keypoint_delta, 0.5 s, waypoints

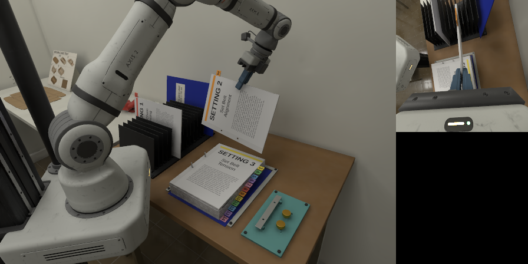R 127 309 860, -48 87 10, 67 29 68, 4. Base. Camera 609, -4 49 87, 100 8 0

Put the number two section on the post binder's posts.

R520569392447435564442445545
